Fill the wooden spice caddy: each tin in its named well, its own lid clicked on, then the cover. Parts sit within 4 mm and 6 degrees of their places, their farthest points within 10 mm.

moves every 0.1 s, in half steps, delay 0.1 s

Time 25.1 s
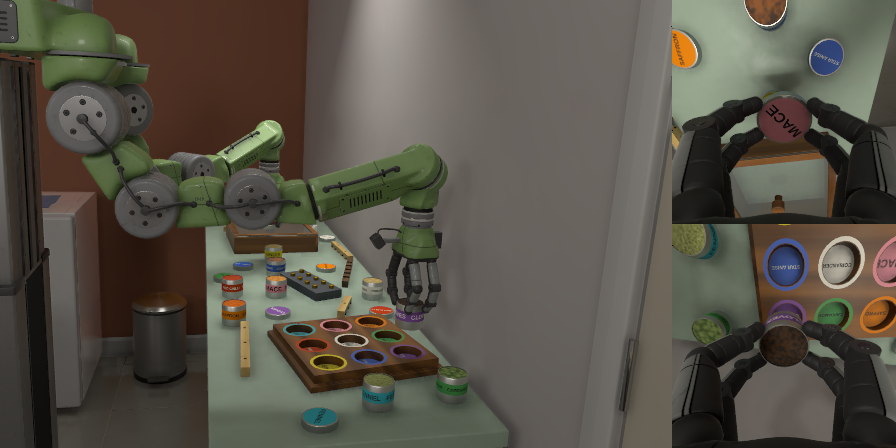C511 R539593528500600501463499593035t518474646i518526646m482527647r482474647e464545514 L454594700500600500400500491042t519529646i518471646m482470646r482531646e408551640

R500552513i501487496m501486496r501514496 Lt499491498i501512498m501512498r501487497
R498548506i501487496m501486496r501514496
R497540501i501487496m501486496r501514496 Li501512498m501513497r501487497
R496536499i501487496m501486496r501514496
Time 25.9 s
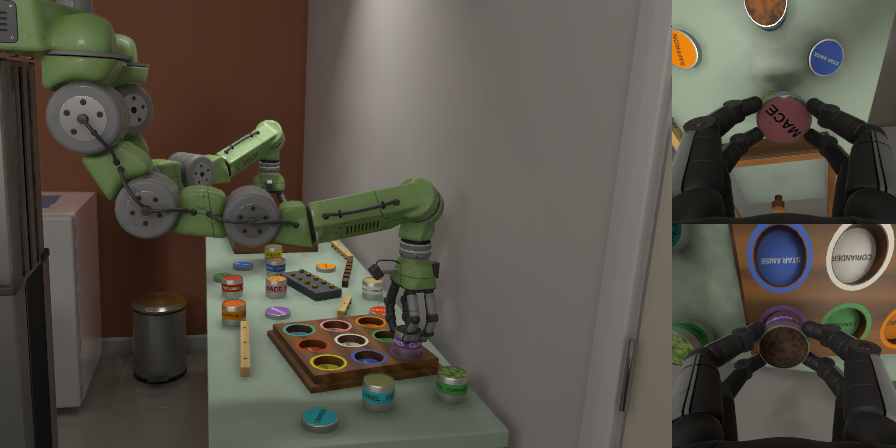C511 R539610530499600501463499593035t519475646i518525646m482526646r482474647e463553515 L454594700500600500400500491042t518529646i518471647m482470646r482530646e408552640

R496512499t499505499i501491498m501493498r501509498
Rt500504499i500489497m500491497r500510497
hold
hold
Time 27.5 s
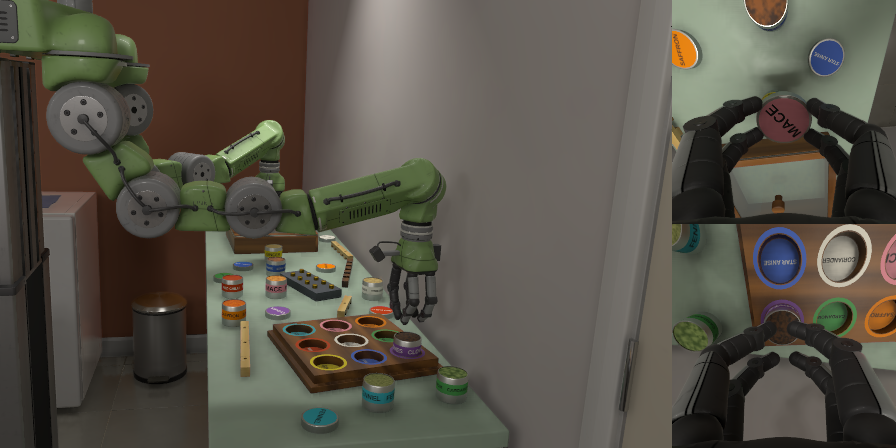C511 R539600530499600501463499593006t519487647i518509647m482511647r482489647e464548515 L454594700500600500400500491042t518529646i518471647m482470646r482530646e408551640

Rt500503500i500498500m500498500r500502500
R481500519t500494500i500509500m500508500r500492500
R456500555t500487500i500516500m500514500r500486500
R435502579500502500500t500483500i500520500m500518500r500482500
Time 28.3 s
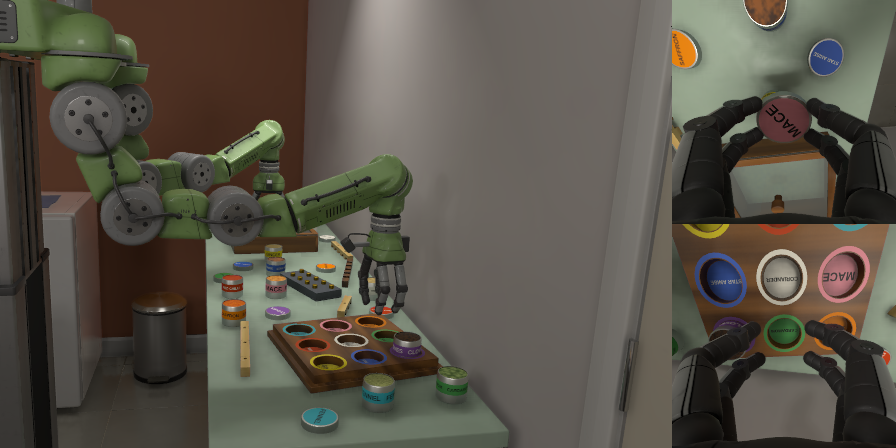C511 R523601551500600501464499593052t519466647i518533647m482533647r482467647e451555524 L454594700500600500400500491042t518529646i518471647m482470646r482530646e408551640

R433506585500502500500
R431506584
R431504584m500501500r500499500
R433504585
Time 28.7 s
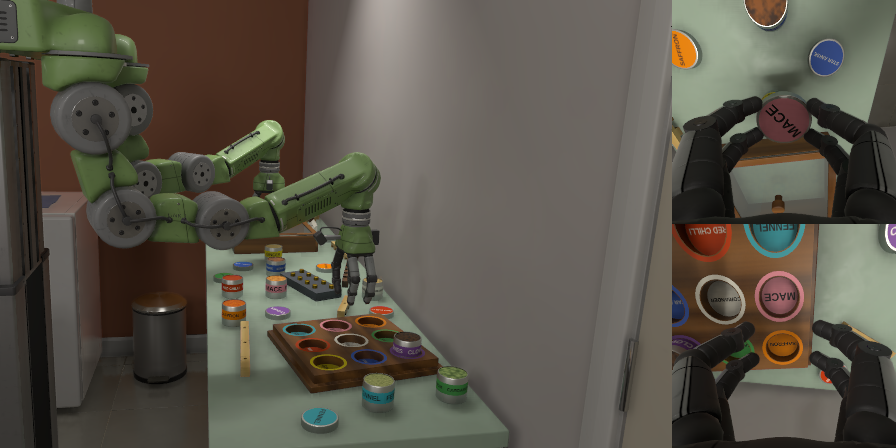C511 R509602569500600500465500594057t519463647i518537647m482536647r482464647e444559531 L454594700500600500400500491042t518529646i518471647m482470646r482530646e409551640

R433506585
R434506583502502501500
R434506583
R433506585500502500500
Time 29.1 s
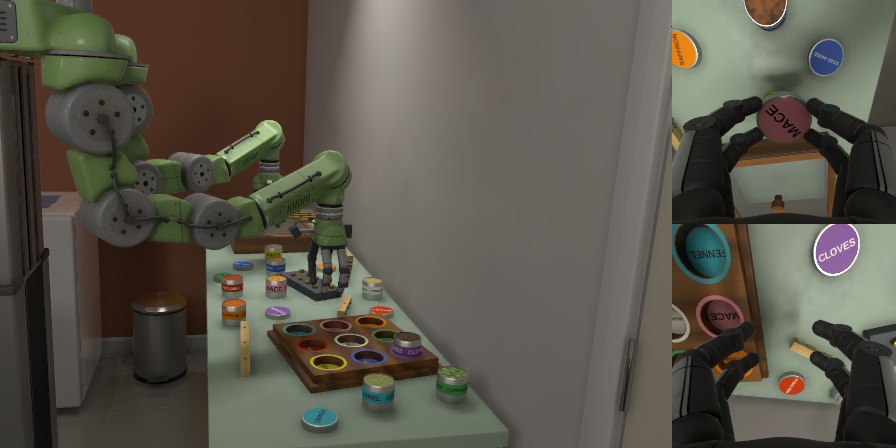C511 R496603587500600500466500594057t519463647i518537647m482537647r482463647e438561539 L454594700500600500400500491042t518529646i518471647m482470646r482530646e409551640

R433508585e483496545
R433508585e481492544
R434508583
R432506583502502501500
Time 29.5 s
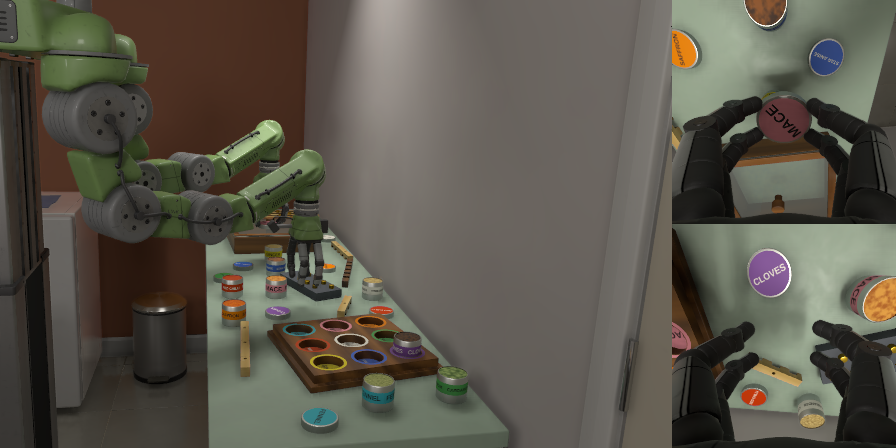C511 R482605605500600499466501594057t519463647i518537647m482537647r482463647e434560548 L454594700500600500400500491042t518529646i518471647m482470646r482530646e409552640

R432506583
R442508571
R457508553
R475504530
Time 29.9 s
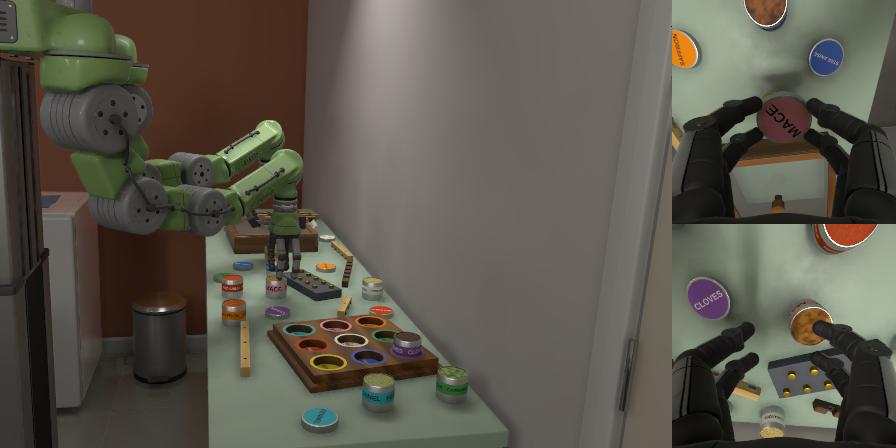C511 R469607622500600499467501595057t519463647i518537647m482537647r482463647e430558557 L454594700500600500400500491042t518529646i518471647m482470646r482530646e409552640

hold
R496498499
hold
R499498497t500501500i500499500m500499500r500501500
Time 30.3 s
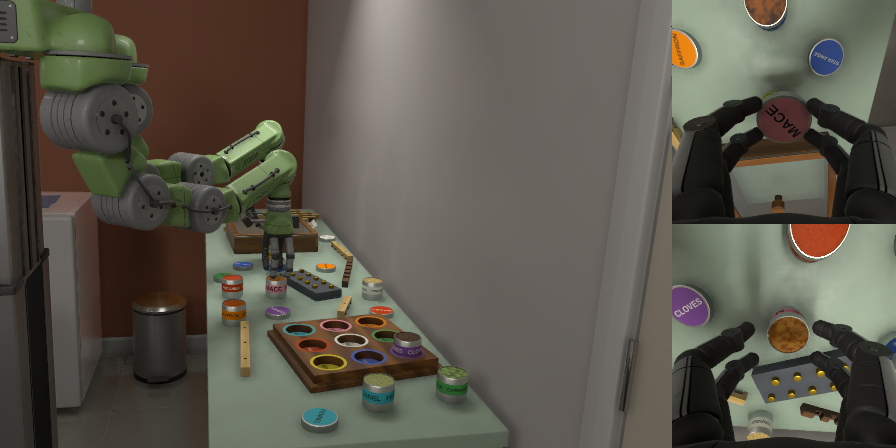C511 R467608625500600500467500595057t519463647i518537647m482537647r482463647e430558558 L454594700500600500400500491042t518529646i518471647m482470646r482530646e409552640

R497510501t500505500i500495500m500495500r500505500
R496528505
R496534505t500505500i500494500m500495500r500505500
R497528501t500505500i500494500m500495500r500505500
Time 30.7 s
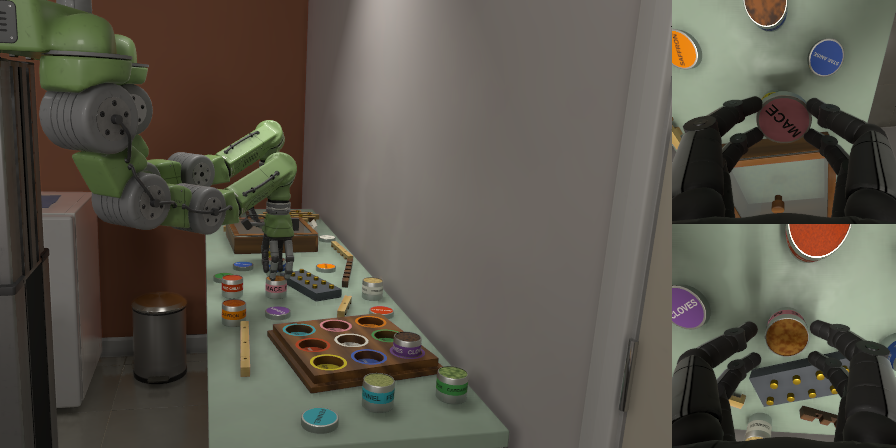C511 R467612626500600500467500595049t519468647i518533647m482533647r482467647e430560558 L454594700500600500400500491042t518529646i518471647m482470646r482530646e409552640

R498516499t500505500i500494500m500495500r500505500
Rt500506500i500494500m500495500r500505500
Rt500506500i500494500m500495500r500505500
Rt500502499i500497499m500497499r500503499
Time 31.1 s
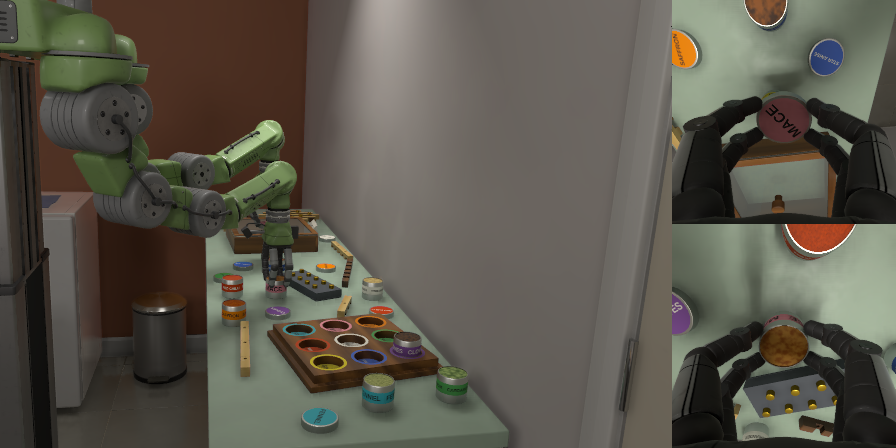C511 R467615626500600500467500594038t519474647i518527648m482528647r482472647e430561558 L454594700500600500400500491042t518529646i518471647m482470646r482530646e409552640

Rt500505498i500491497m500492498r500508498
Rt500508497i500486495m500487496r500512496
R499488497t500510497i500485495m500486496r500514496
R497474497i500486496
R497452497
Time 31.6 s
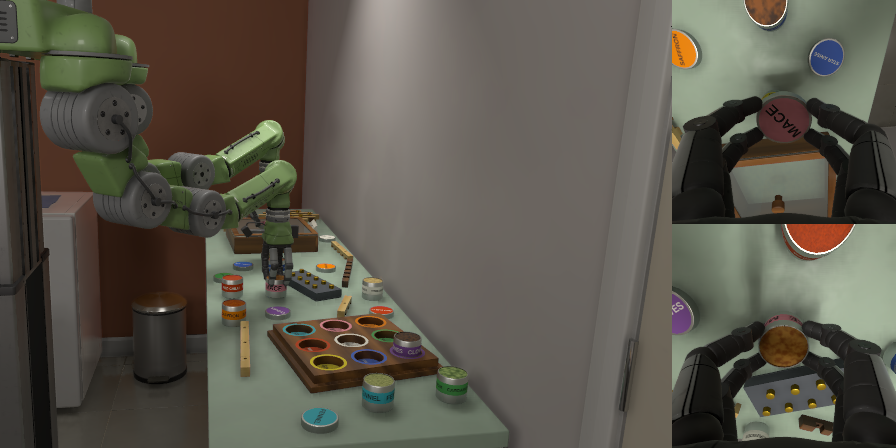C511 R467613626500600500467500594035t519474646i518526646m482526646r482473646e430560558 L454594700500600500400500491042t518529646i518471647m482470646r482530646e409551640

R497434495
R513432473
R534448438
R548468409498498499500
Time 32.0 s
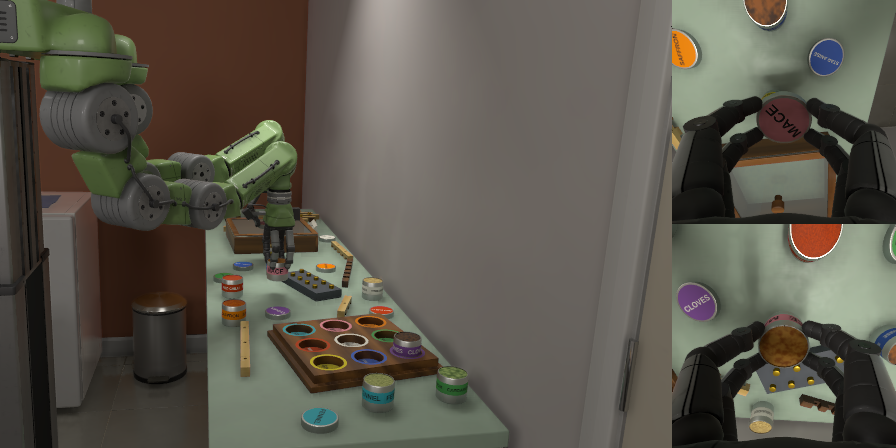C511 R470601621500600501467499594035t519474646i518526646m482526646r482473646e431556555 L454594700500600500400500491042t518529646i518471647m482470646r482530646e409551640

R556480397
R557488395500498500500
R556490397500498500500
R556490397497498501500
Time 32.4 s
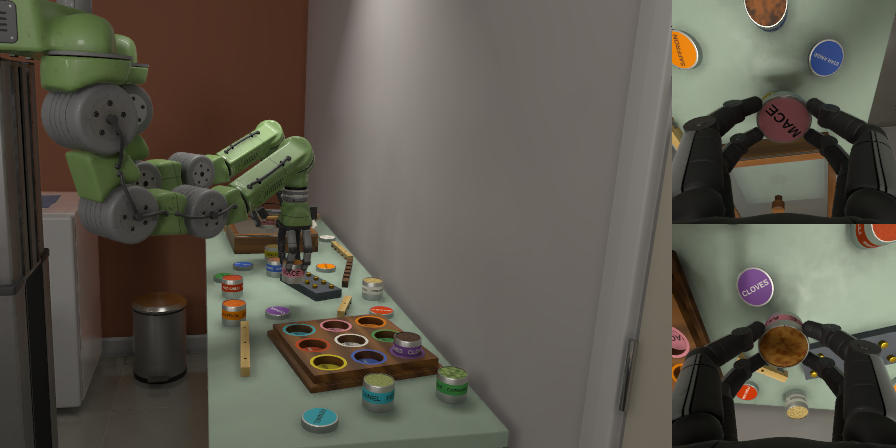C511 R482597600500600501466499594035t519474646i518526646m482526646r482473646e433558543 L454594700500600500400500491042t518529646i518471647m482470646r482530646e409551640

R556488398497498501500
R556490397498496499500
R556490397
R557492395498498499500
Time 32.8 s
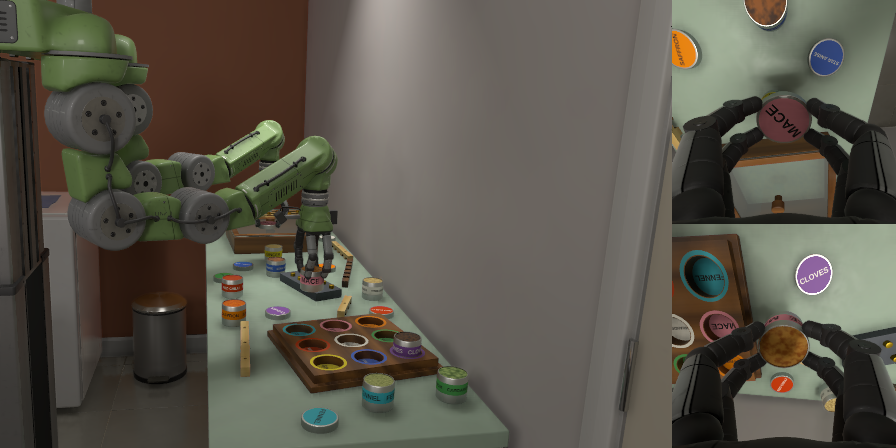C511 R493595580500600501464499593035t519474646i518526646m482526646r482473646e436557533 L454594700500600500400500491042t518529646i518471647m482470646r482530646e409551640

R556496397
R547502410498498499500
R533506435
R517508462
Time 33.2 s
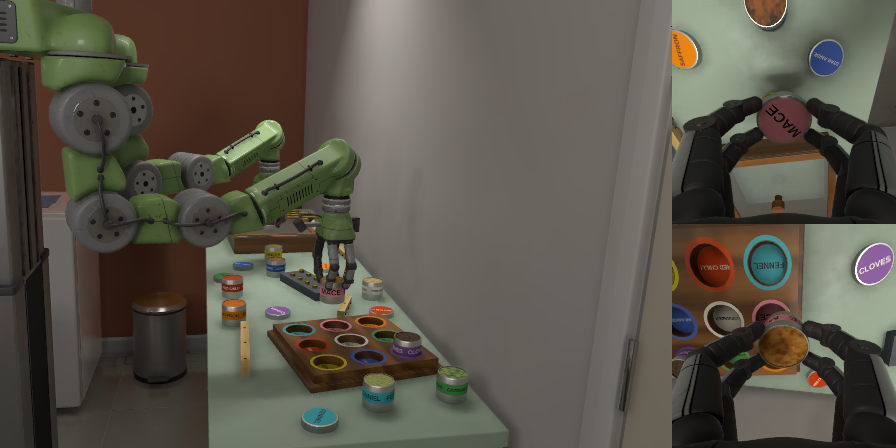C511 R504596562500600500463500593035t519474646i518526646m482526646r482473646e439557525 L454594700500600500400500491042t518529646i518471647m482470646r482530646e409552640

R506504483
hold
hold
R498504499 Li501513497m501513497
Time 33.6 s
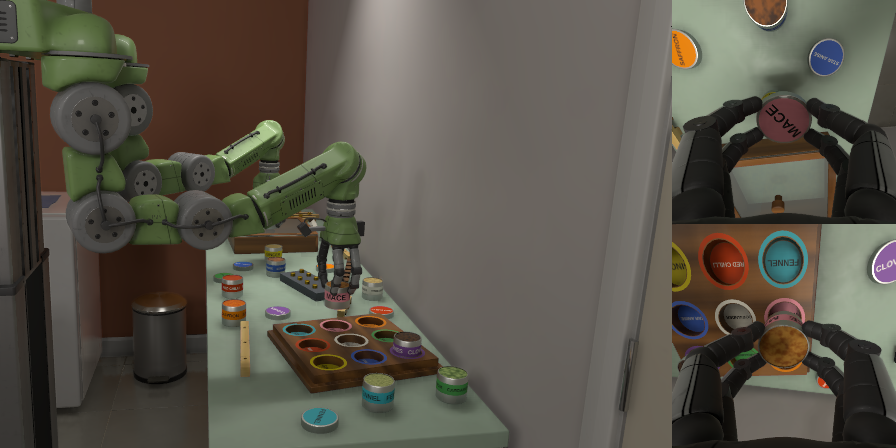C511 R505596560500600500463500593035t519474646i518526646m482526646r482473646e439557525 L454594700500600500400500491042t518529646i518471647m482470646r482530646e409552640

R498530499
R498558499
R496560499
R498544499
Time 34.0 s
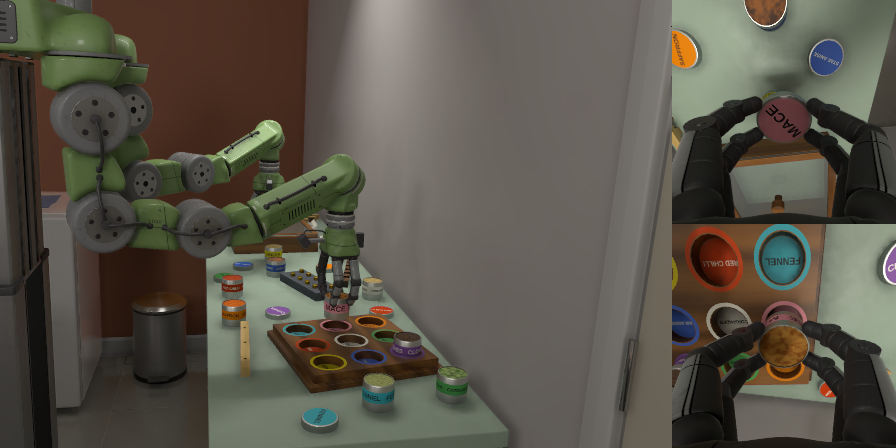C511 R504606560500600500463501593035t519474646i518526646m482526646r482473646e439563525 L454594700500600500400500491042t518529646i518471647m482470646r482530646e409552640

R499528497
R497522497
R497516497
R499512497
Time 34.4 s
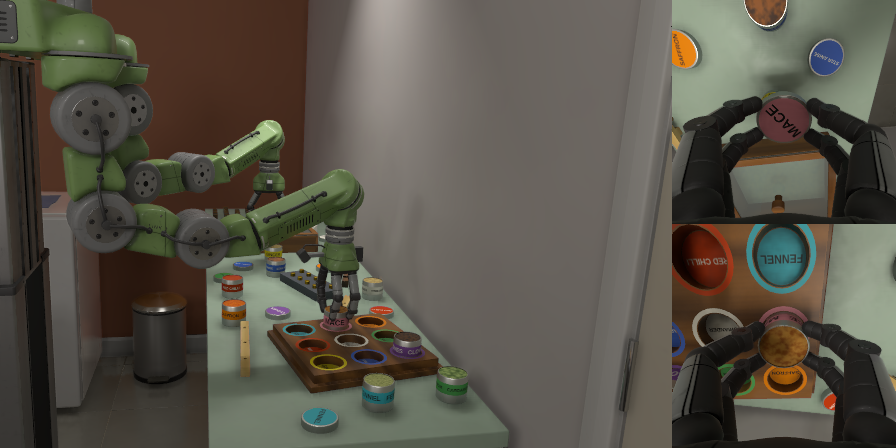C511 R504611560500600500463500593035t519474646i518526646m482526646r482473646e438566524 L454594700500600500400500491042t518529646i518471647m482470646r482530646e409552640

hold
hold
hold
Rt500505499i500493499m500494499r500507499 L513498454500512500500
Rt500501500i500499500m500499500r500501500 L530500411500522500500
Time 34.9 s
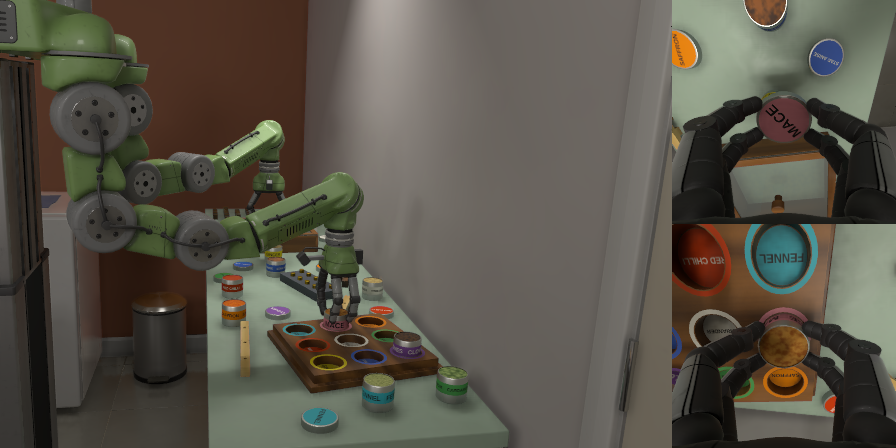C511 R505612560501600500463500593035t519474646i518526646m482526646r482473646e438567524 L454594700500600500400500491042t518529646i518471647m482470646r482530646e408552638

Rt500499500i500501500m500501500r500499500 L538502386500528500500
R497494497t500498500i500501500m500502500r500499500 L539502384500528500500
R497472497t500498500i500502500m500502500r500498500 L538504388500530500500
R501448492t500497500i500502500m500502500r500497500 L537506390498530499500
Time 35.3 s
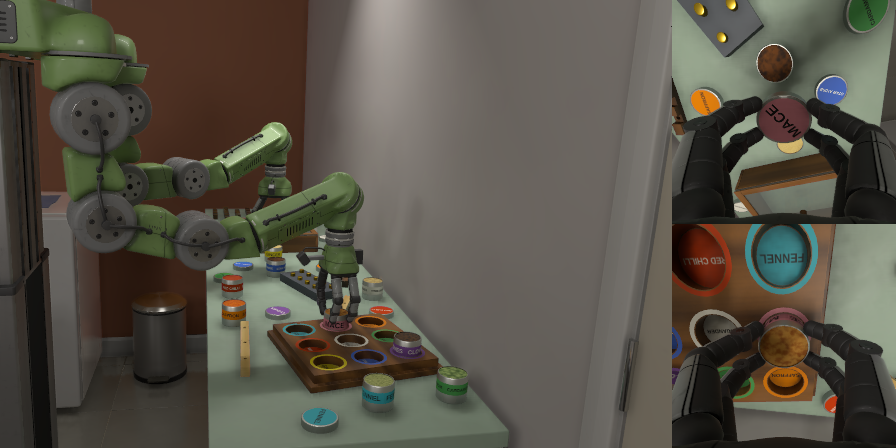C511 R504611560500600500463500593040t519472647i518528647m482529646r482471647e438566524 L462595677500600501401500511042t518529646i518471647m482470646r482530646e407555625

R510446459t500492500i500509500m500508500r500491500 L537506390498528499500
R518462422r500493500 L538506388498528499500
R523482396501498503500t499494500 L538506386500528500500
R525496390 L538504386499530502500
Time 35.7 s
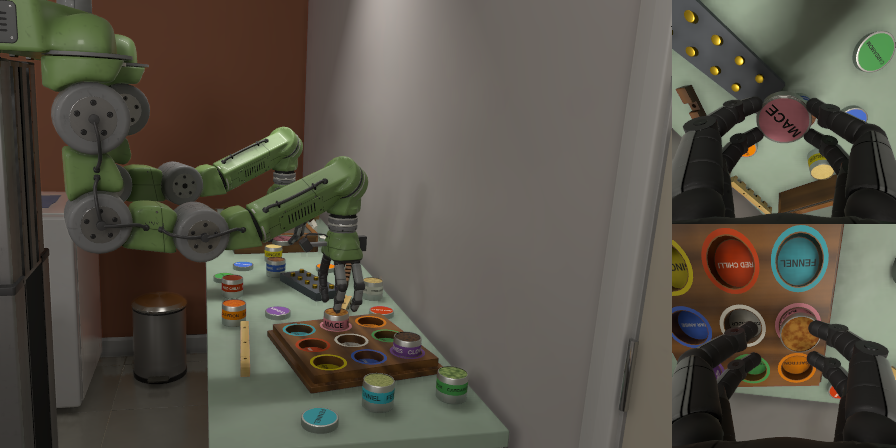C511 R507602550501600500463500593055t519465647i518535647m482535647r482464647e439561519 L470597655500600501405500531042t518529646i518471647m482470646r482530646e406556615

R526502391 L538506388497530501500
R526504393 L537506390498528499500e511508468
R526502393 L537508390498528499500e513510468
R524502392 L537506392498528499500e518506470
